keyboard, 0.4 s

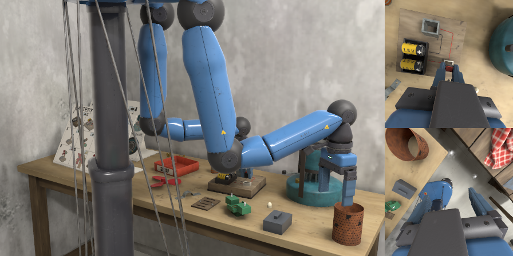R 390 456 1118, 0 100 0, 31 0 -95, 94. L 216 580 1627, 18 93 33, 88 1 -48, 20. Base. Camera 666, 0 24 97, 100 0 0

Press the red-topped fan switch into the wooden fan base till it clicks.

L> d1 f8 w2 x20
